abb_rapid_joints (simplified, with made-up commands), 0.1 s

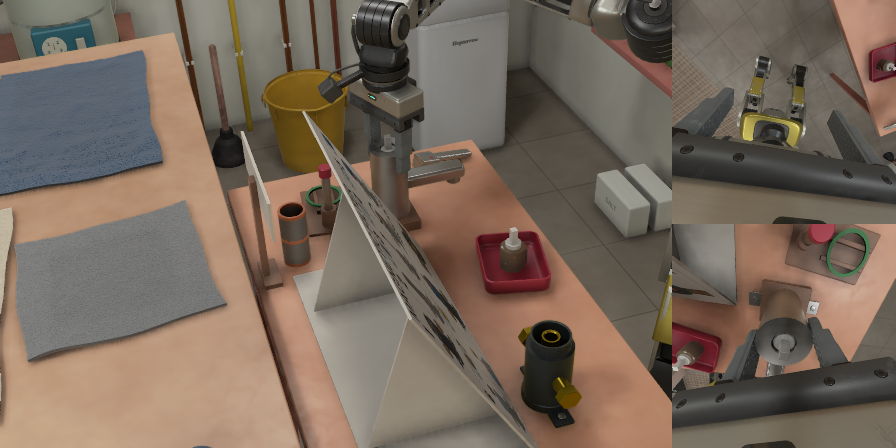R joints 50 105 -49 103 100 -90 24, 299 -526 116, 0 0 -100, -38 -92 0, 55. L joints 149 17 -97 93 -34 98 -103, 278 17 363, 0 0 -100, 0 -100 0, 110. Torso joints 376. Base. Camera 1319 50 855, -67 -45 -59, -51 86 -8
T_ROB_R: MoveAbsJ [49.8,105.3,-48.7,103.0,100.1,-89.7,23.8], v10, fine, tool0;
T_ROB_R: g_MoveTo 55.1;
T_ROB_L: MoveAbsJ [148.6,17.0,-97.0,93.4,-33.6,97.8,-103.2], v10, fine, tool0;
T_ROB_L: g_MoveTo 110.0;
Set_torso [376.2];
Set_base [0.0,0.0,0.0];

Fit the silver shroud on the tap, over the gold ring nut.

T_ROB_R: MoveAbsJ [49.9,105.3,-48.3,103.0,100.2,-90.2,23.8], v20, fine, tool0;
T_ROB_R: g_MoveTo 45.1;
T_ROB_L: MoveAbsJ [148.7,17.1,-97.0,93.4,-33.5,97.8,-103.2], v10, fine, tool0;
Set_base [0.0,-0.1,0.0];
